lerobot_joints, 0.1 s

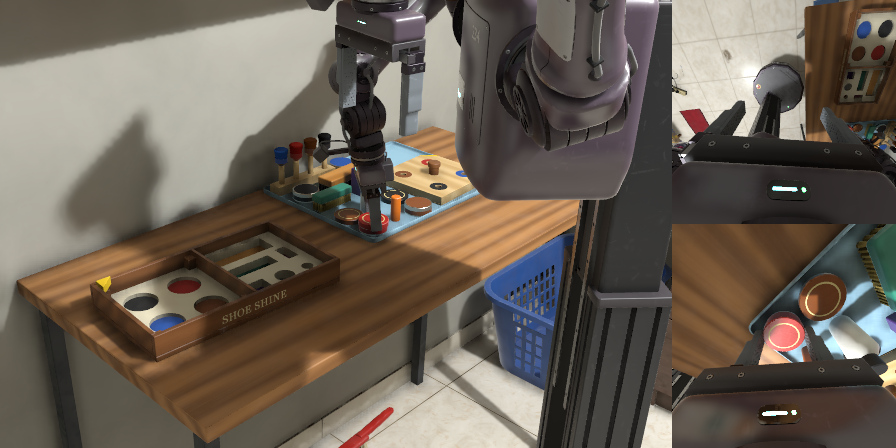R joints 63 95 -101 127 -63 -18 114, 219 -375 31, -12 -2 -99, 6 -100 1, 58. L joints 162 43 -107 136 -74 60 -145, 271 130 418, 0 0 -100, 52 -85 0, 110. Torso joints 764. Base. Camera 366 1067 734, -5 -89 -44, -100 5 1
{"right_j1.pos": 62.6, "right_j2.pos": 94.9, "right_j3.pos": -101.0, "right_j4.pos": 127.2, "right_j5.pos": -63.3, "right_j6.pos": -18.0, "right_j7.pos": 114.5, "right_grip.pos": 53, "left_j1.pos": 162.3, "left_j2.pos": 42.9, "left_j3.pos": -106.7, "left_j4.pos": 136.0, "left_j5.pos": -74.4, "left_j6.pos": 60.3, "left_j7.pos": -144.6, "left_grip.pos": 100, "t1.pos": 764.0, "forward.pos": 0.0, "left.pos": 0.0, "turn_left.pos": 0.0}

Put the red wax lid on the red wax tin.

{"right_j1.pos": 62.4, "right_j2.pos": 94.8, "right_j3.pos": -101.2, "right_j4.pos": 127.0, "right_j5.pos": -62.9, "right_j6.pos": -18.1, "right_j7.pos": 114.4, "right_grip.pos": 62, "left_j1.pos": 162.4, "left_j2.pos": 42.8, "left_j3.pos": -106.7, "left_j4.pos": 135.9, "left_j5.pos": -74.4, "left_j6.pos": 60.3, "left_j7.pos": -144.6, "left_grip.pos": 100, "t1.pos": 763.8, "forward.pos": 0.0, "left.pos": 0.0, "turn_left.pos": 0.0}
